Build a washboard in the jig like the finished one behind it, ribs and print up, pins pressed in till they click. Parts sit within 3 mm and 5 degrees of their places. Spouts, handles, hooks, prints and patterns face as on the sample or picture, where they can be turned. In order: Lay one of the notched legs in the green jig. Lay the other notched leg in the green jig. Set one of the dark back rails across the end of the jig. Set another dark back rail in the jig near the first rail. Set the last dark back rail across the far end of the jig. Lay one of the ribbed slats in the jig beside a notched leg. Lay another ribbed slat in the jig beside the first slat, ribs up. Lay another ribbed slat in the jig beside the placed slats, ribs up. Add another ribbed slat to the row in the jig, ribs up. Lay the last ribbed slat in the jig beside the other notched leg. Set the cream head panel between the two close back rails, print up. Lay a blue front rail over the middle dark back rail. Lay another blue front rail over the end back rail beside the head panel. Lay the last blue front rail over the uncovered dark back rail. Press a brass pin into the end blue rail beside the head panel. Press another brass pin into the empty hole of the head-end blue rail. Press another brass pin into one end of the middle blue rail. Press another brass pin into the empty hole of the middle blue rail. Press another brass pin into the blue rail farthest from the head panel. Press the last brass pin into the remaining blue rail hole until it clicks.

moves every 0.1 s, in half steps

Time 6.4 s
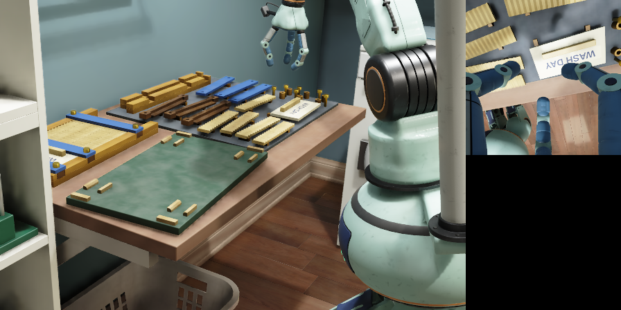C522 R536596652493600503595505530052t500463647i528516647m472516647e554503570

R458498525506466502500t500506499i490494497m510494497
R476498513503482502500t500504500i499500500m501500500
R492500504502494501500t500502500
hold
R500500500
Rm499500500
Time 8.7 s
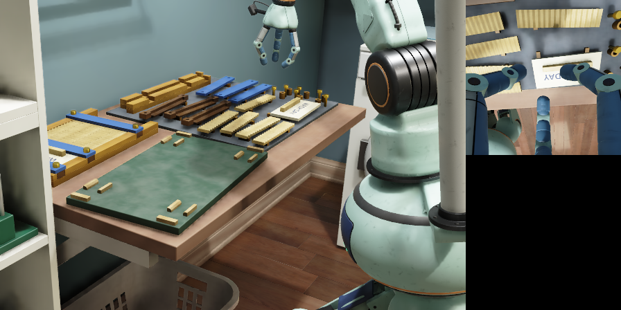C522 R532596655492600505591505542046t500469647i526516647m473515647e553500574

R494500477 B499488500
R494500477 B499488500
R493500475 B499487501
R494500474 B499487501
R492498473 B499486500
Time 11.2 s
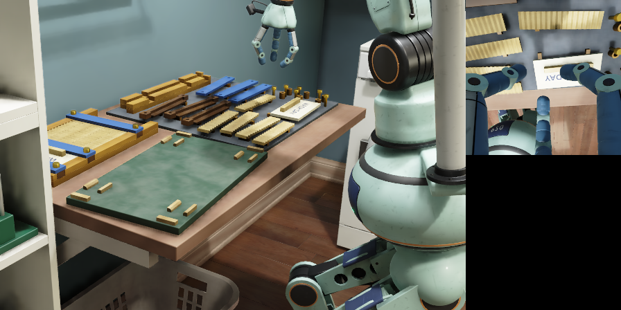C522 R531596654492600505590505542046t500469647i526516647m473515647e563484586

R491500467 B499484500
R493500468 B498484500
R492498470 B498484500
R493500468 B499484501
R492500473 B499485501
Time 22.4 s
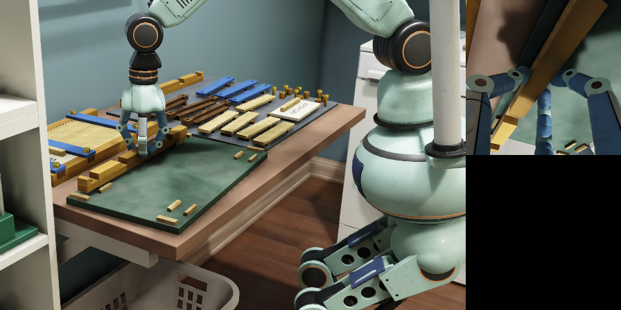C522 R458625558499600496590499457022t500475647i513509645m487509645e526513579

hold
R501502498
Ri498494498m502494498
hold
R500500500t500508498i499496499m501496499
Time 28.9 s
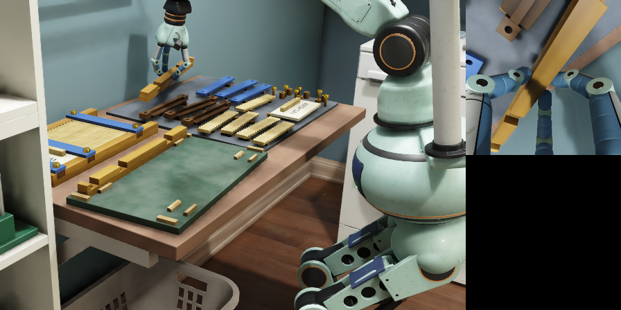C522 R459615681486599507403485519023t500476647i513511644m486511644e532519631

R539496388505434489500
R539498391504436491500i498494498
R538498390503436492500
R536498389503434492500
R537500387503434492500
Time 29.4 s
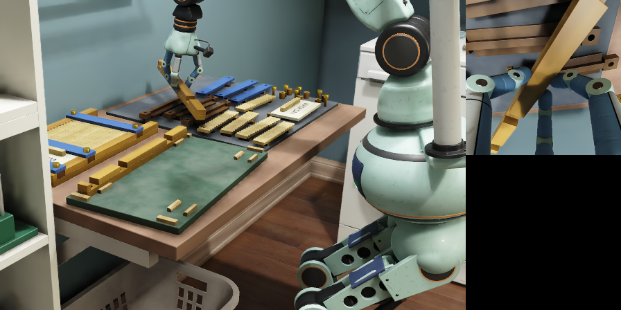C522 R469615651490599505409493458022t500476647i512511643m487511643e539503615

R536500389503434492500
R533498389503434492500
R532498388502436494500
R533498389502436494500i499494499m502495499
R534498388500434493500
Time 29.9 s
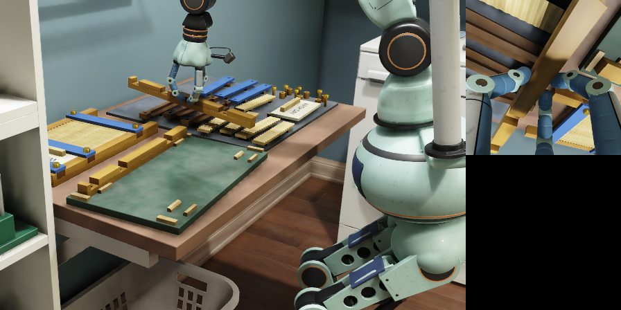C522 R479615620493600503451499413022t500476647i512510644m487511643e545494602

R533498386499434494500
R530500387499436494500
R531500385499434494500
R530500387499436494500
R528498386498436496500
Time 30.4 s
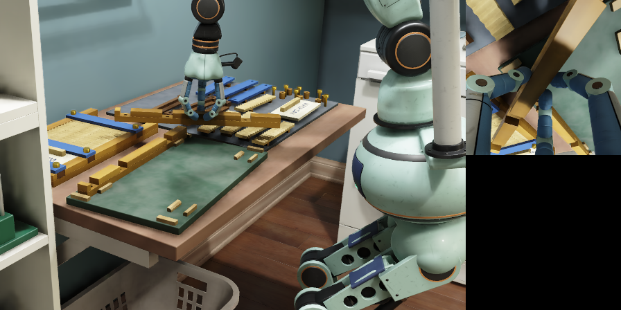C522 R488615589497600500512501401022t500476647i513510644m487511644e550490592

R528498386498434496500t500510496i498494498m501494498
R528500386498434496500
R528500386497434498500
R527500387497436498500
R527504387495436497500
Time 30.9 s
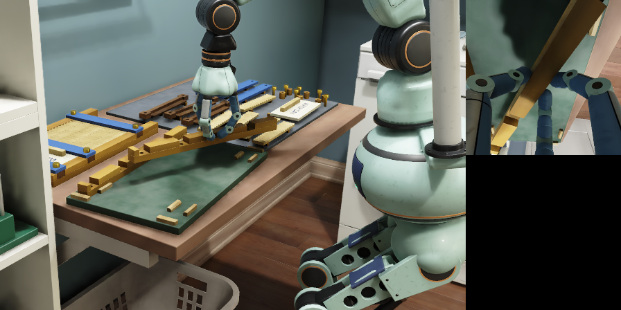C522 R496615557500600499568499427022t500476647i513510644m487510644e551490582

R523510397495442497500
R517518417496454499500
R511526442496468499500
R505524472498484499500
R501516491m500494499
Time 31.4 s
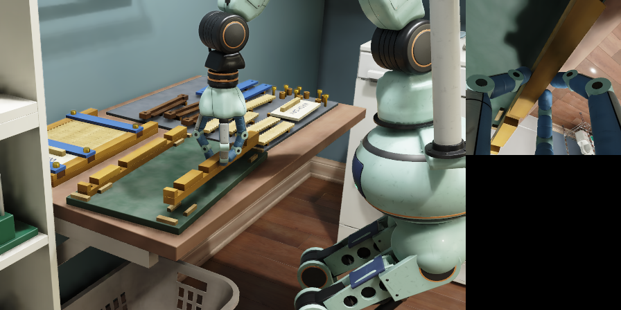C522 R500620538503600497590496457022t500476647i513510644m487510644e547494573

hold
hold
R500498500497500500500
R500500500
hold
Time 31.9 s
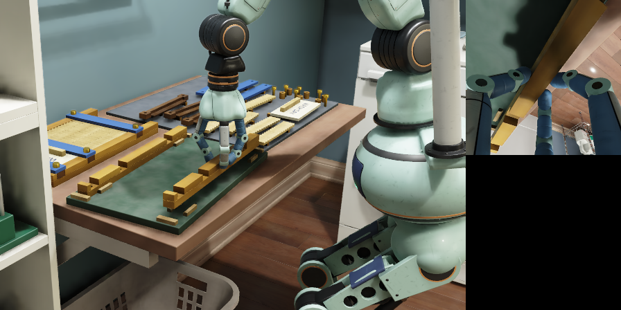C522 R500621538502600496590496458022t500476647i512510644m486510644e547494573

hold
R502504501500500503500
R502510501500500507500
R502512501
R502512501i499493498
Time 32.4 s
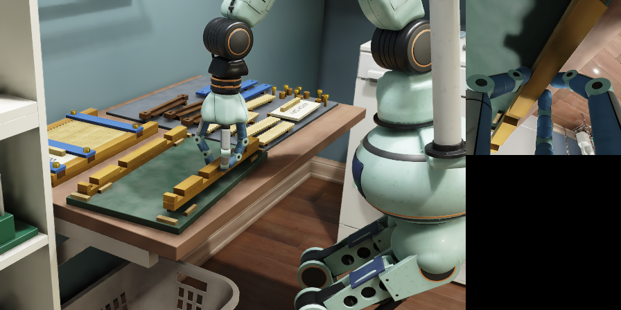C522 R500623538499600496591499458022t500476647i512510644m486510644e547494573

R500510503
R502508504
R502510501503500500500
R498512499505500496500
hold
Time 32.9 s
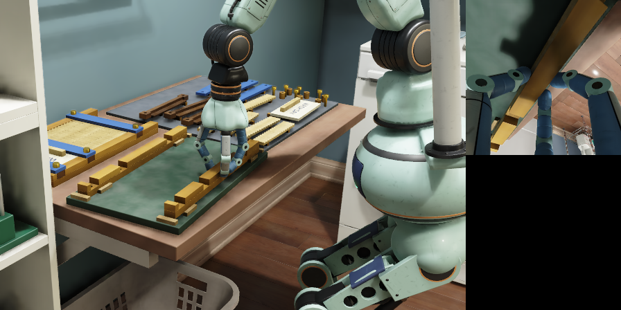C522 R500626538501600497591498458022t500475647i512510644m486510644e545496571

hold
hold
Rt500510496i499496499m500496499
R500500500t500501501i507500503m493500503
Rt500481506i522509507m474511508
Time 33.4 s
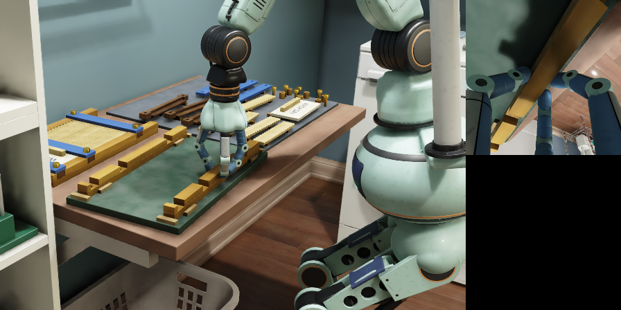C522 R500626538501600498590498457023t500475647i513510644m485510644e544497571

Rt500459504i544522507m461520507
Rt500452500i546526503m459524502
Rt500464496i537522497m464522496
Rt500480495i523513494m476515494
Rt500490497m487508496
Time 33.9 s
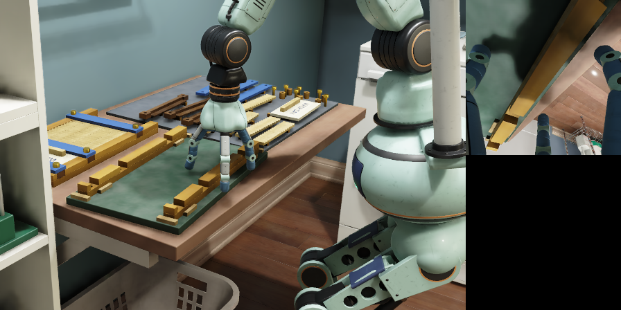C522 R500626538501600498590498457136t500424649i565538649m434538649e544497571

Rt500494498
hold
Rt500497499
R500494500t500499500
R500480500t500501500
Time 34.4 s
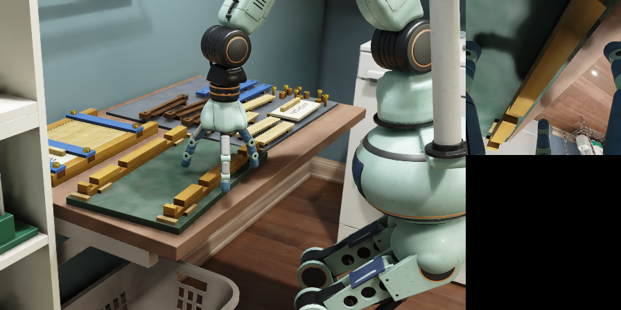C522 R500626538501600498590498457142t500417646i571540647m429541647e545496571

R498468506500506500500
R495462518500514500500t500501500
R488466531500524500500t500512500i490494500m510494500
R484478545501536498500t500512500i489494500
R479488554501542498500t500511500i490495500m509495500
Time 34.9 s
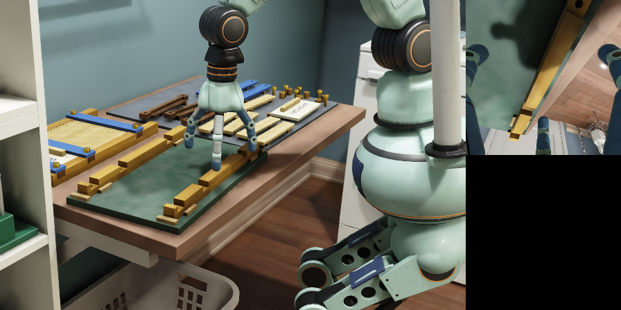C522 R498617545501600498581498442129t500427647i563536647m437536648e549492576

R478492556501542498500t500507499i491495499m508495499
R480494557501544498500t500506500i490495500m509495500
R480498557502544501500t500505500i490494500m509495500
R478500556502544501500t500506500i490494500m510495500
R478500556501544498500t500507500i490494500m509495500
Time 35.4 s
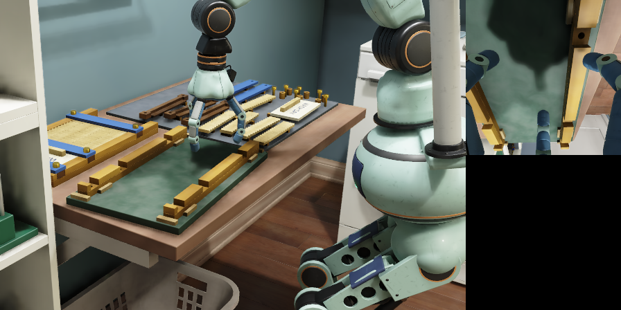C522 R492616560501600498551498414103t500437647i549529647m449529647e549492582

R480500557501544498500t500508500i490494500m509495500
R480500557500544500500t500508500i490494497m509494500
R479500554502544501500t500508500i490494493m510494496
R478500556503544500500t500508500i490494490m510494493
R480500557501542498500t500508500i489494489m510494489
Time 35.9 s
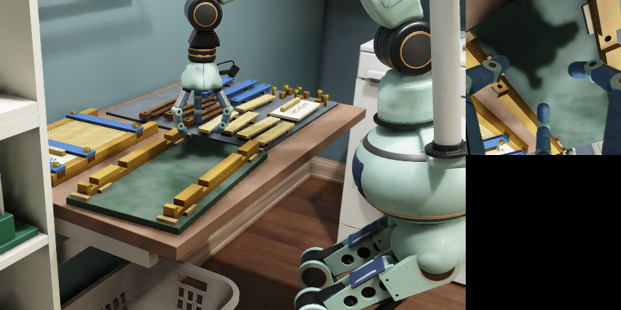C522 R487616576501600498511498401071t500449647i533519641m464521644e547493588

R480500557500544500500t500511495i490494492m510494489
R481500555502544501500t500512491i491495495m510495492
R481500555503544500500t500512489i492495498m509495496
R478500556501544498500t500513490i495497499m508495498
R478502556500542500500t500510494i496498500m505497500
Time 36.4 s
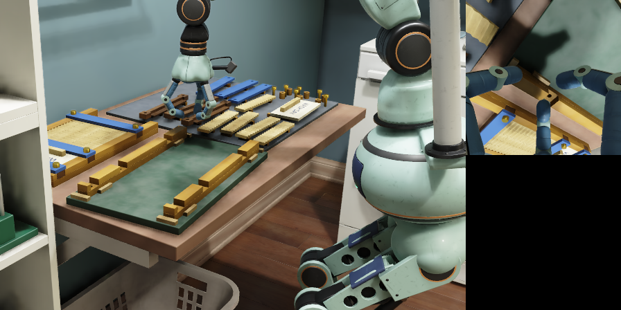C522 R481616591501600498469499405039t500467636i521512632m478513633e544495593

R480500557500542500500t500507497m504498500
R480500557501544498500t500505499m502499500
R478500556503546500500t500504500
R478500556502544501500t500505500
R480500557500544500500t500503499i498499499m502499499
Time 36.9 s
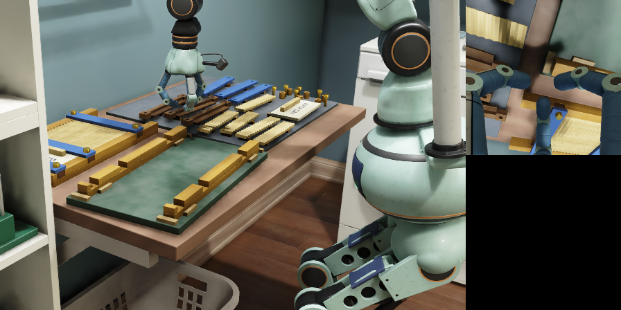C522 R476616606501600498433499426028t500476633i519511633m482511633e541498599

R480500557500544500500t500504498i496497497m504497497
R480500557502544501500t500501499i498499499m502499499
R481502555503544500500t500500501i501501501m499501501
R480502557501544498500
R478500556500542500500t500500501i502501501
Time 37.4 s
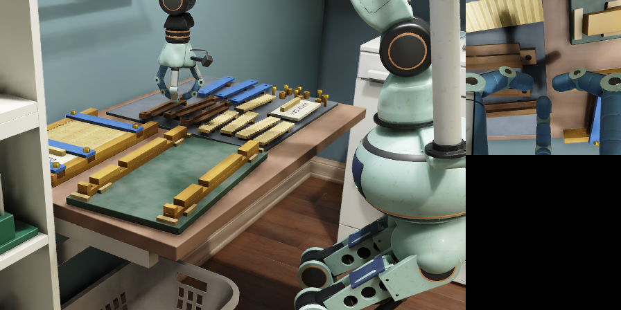C522 R470616622501600499408500460025t500479632i517510632m483510632e536502605

R478500556502542501500
R481500555502544501500
R481500555500544500500
R481502555500544500500
R480504557502544501500
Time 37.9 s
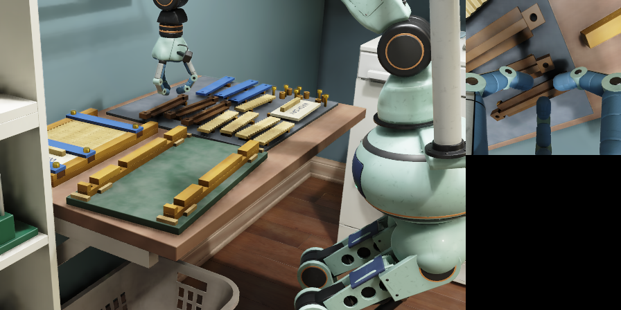C522 R464616637500600498400500501026t500479633i518511632m482511633e533508612

R479508554502542501500
R479512554500542500500
R481518552500542500500
R485528546502536501500
R489540534502526501500
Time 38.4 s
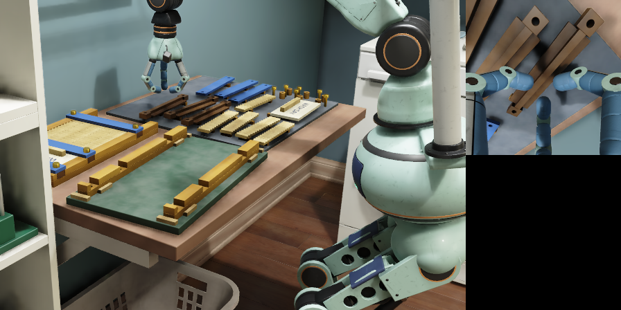C522 R459620652500600499408501539026t500479633i518510632m482511633e528517619

R492538521500516500500
R496524509
R499512502502502501500
hold
hold
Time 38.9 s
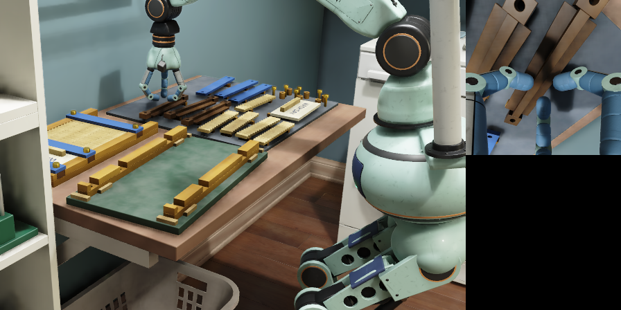C522 R458626655500600499411500546026t500479633i518510632m482511633e526521622

hold
R500510500
R498520499
R498522499
R500518500t500506500i496498500m504497500
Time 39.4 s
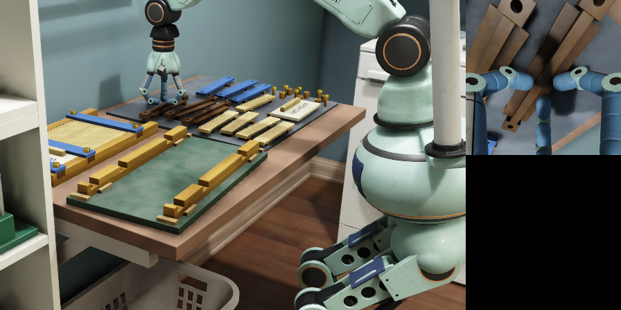C522 R458630654500600499411500546026t500479633i518510632m482511633e525523622

R500512500
R501506498i496498500m504497500
Rt500499500i496497500m505497500
Ri496497500m500500499
Ri496497500m499500500
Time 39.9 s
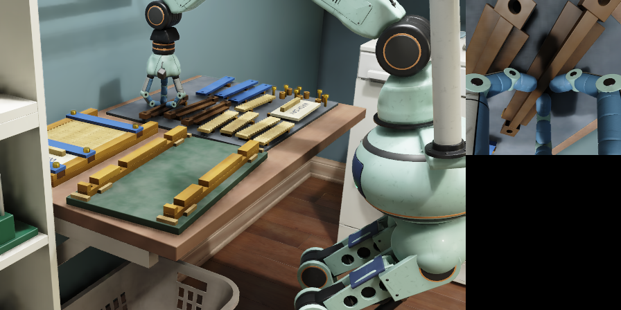C522 R458631654500600499411500546016t500482633i513508633m487508633e524523622

Rt500501499i499499499m501499499
R502502501t500503498i499499498m504497498
hold
Rt500502499m503498499
Rm501498500
Ri500498500
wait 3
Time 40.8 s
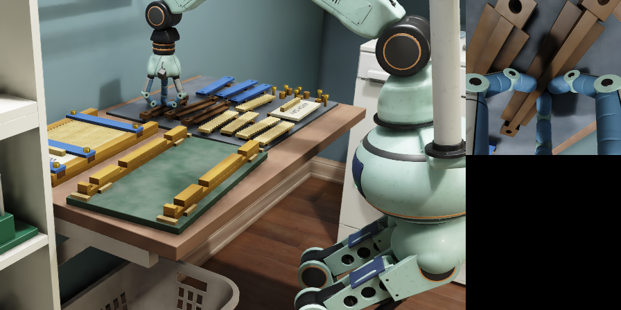C522 R458631654500600499411500546014t500483632i512507632m489507632e524524622

R500486497
R500468493500498500500
R500456468500488500500
R500452437497480500500
R499464407496472502500
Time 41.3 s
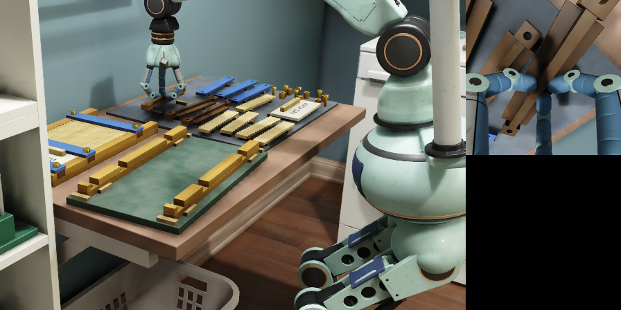C522 R458622644499600498407500536014t500483632i512507632m489507632e527517618

R499480390496464502500
R499492382496462502500
R500498381496464502500
R501500379496462502500
R500500381496462502500
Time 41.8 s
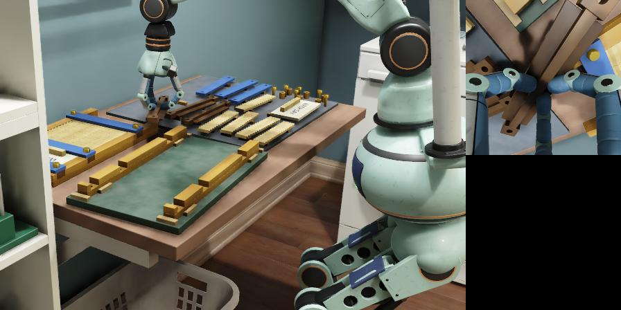C522 R458620612498600495400498501014t500483632i512507632m489507632e529509604

R499500382496464502500
R499500380497462505500
R500500378497462505500
R502500382495462504500
R501500379495462504500
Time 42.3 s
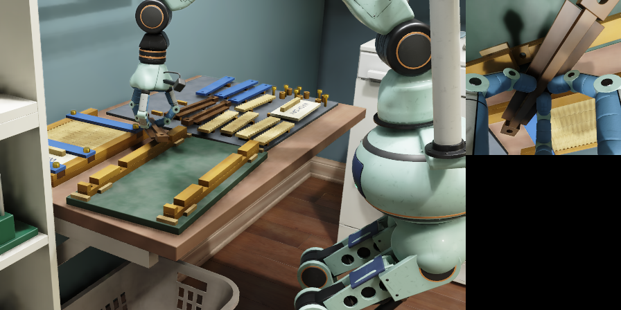C522 R458621579497600491406494465014t500483632i512507632m489507632e530507591

R500500381497462505500
R500500381497462505500
R500500381497462505500
R500498381498464506500
R501500379498464506500
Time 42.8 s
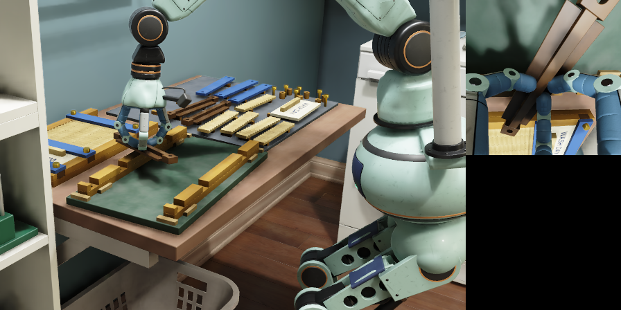C522 R458620546495599489425489435014t500483632i512507632m489507632e529509577

R500500381495462507500
R499500382495462507500
R500500385497464508500
R501502391498466506500
R503504412498472506500
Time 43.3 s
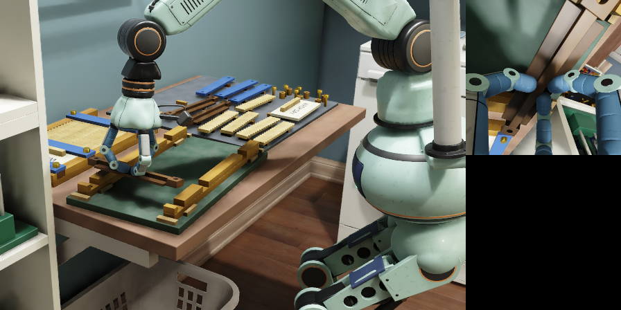C522 R458621515494599485452484414014t500483632i512507632m489507632e528516563

R502508433497480505500
R500508466498490503500
R498508489
R498506499
R500502500
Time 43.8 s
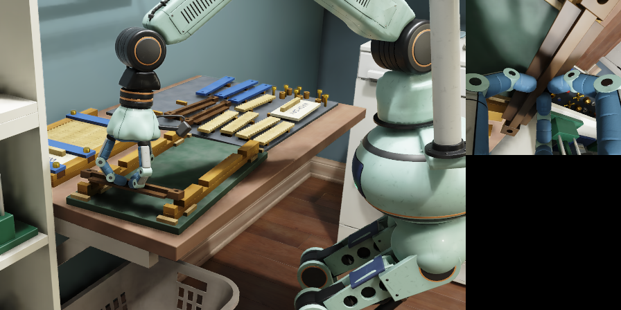C522 R458623508493598484458482411014t500483632i512507632m489507632e527520558

hold
hold
R502502501
R502504501499502502500
R500506500
R500506500
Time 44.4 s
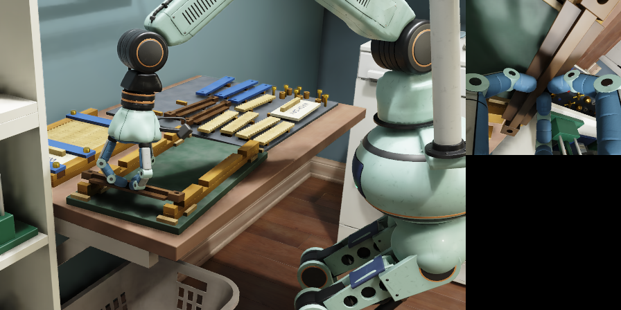C522 R458624508492598483457482412014t500483632i512507632m489507632e527520558

R500506503
R500504503501500498500
R500506500509500494500
R500510497518500491500
R498516496520500492500
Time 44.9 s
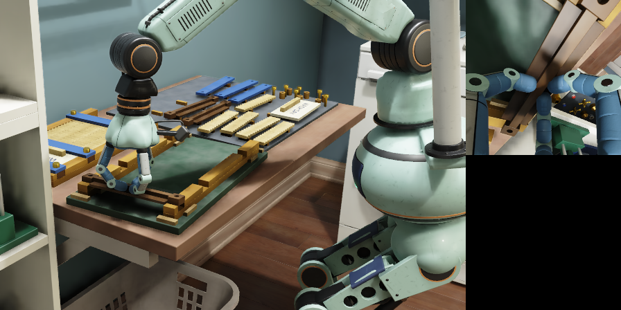C522 R458626508497600492456492410014t500483632i512507632m489507632e526524556

R500518497515500493500
R500512500508500496500
R500504500
hold
hold
Rt500501500i500499500
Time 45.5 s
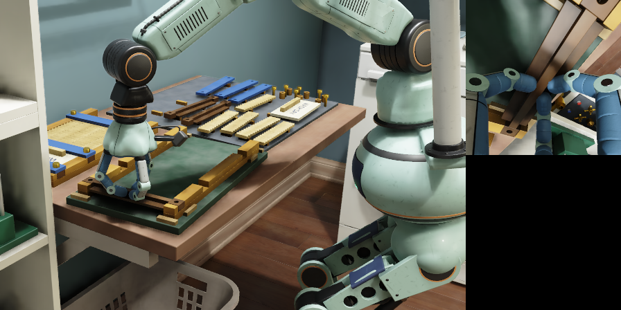C522 R458628508500600497456497410014t500483632i512507632m489507632e524529553

R500502500t500501500i499500500m501500500
Rt500498500i502501500m498501500
R500500500t500497500i503502500m497502500
R500488500i503501500m497501500
R499476504500502500500t500499500i501500500m499500500
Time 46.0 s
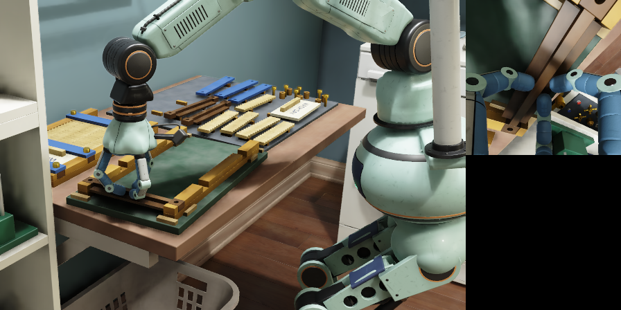C522 R458627508500600497456497410019t500480632i514509632m487509632e524528553

R506472526501508498500t500499500i504502500m495502500
R511476554501518498500
R518484586500530500500
R523490611500540500500
R525494625501542498500
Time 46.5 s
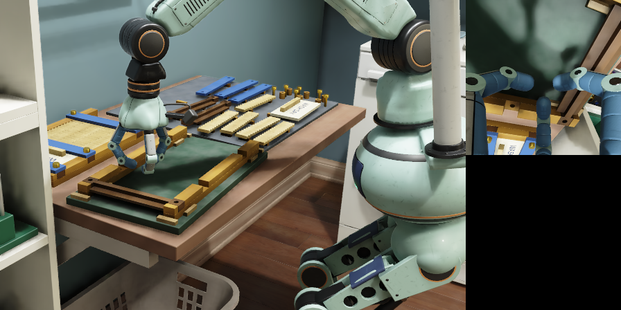C522 R463622530499600498435498424026t500479632i518511632m482511632e528516563

R526498628501544498500
R527500626501544498500
R528500624501544498500
R526500623501544498500
R527500626502544497500
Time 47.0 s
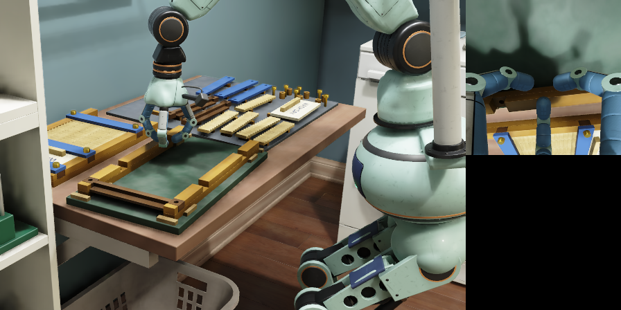C522 R470622564499600498409498458026t500479632i518511632m482511633e534504580

R527500626502542497500
R527500626501544498500
R526498623501544498500
R525500625501542498500
R528500624503542500500
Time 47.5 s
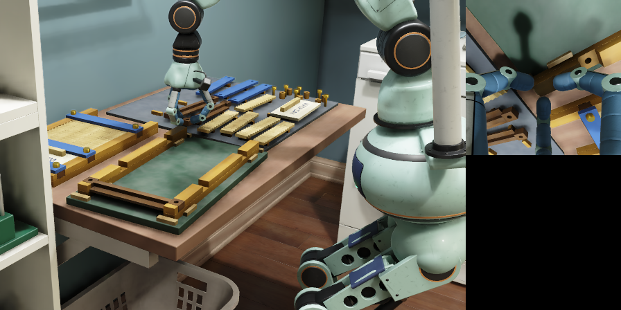C522 R478622599500600498400500498026t500479632i518511632m482511633e539499595

R527500626503544500500
R526500623501544498500
R525500625501544498500
R525504622503542500500
R524508612503538500500
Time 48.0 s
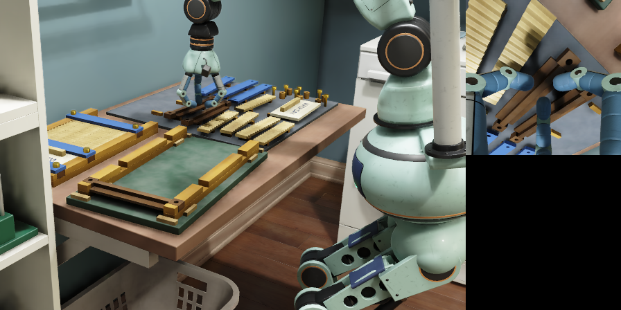C522 R485622632500600498408500538026t500479632i518511632m482511633e542498608

R520514590503532500500
R516520565503522500500
R508520535503512500500
R502514511
R500506500500500500500
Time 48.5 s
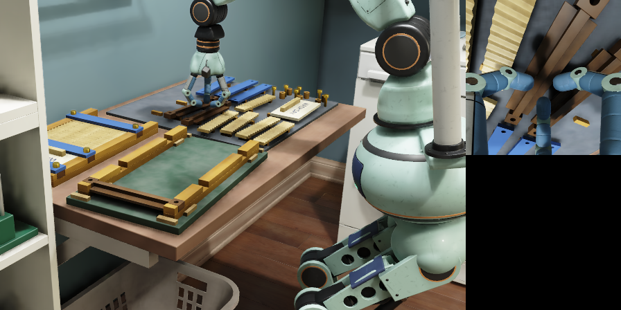C522 R488626644500600499414500551026t500479632i518511632m482511633e540502615

hold
hold
R498510499
R497520500
R497524500
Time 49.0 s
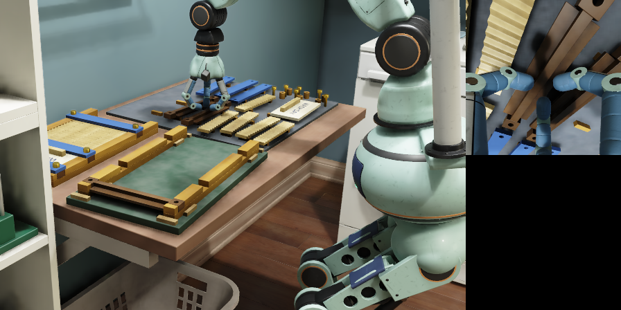C522 R488629644500600499414501551026t500479632i518511632m482511633e539503616

R500520500t500506500i496497500m504497500
R501512498
R501506498m504497500
Rt500499500i496498500m504498500
Ri496497500m499500500
Ri496497500m499500500
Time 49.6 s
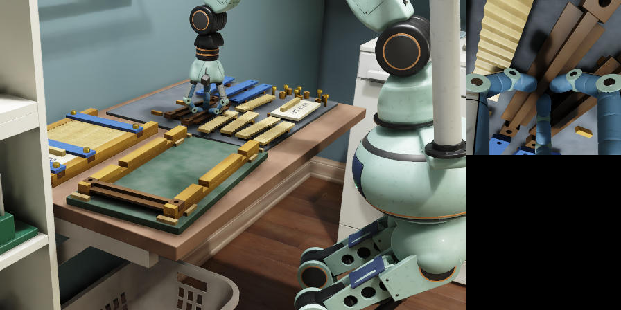C522 R488631644500600499414500551017t500483632i513508633m486508633e538504616

Ri496497500
Rt500501499i499499499m502499499
Rt500502499i498498498m504498498
hold
Rt500502499
Rm501499500
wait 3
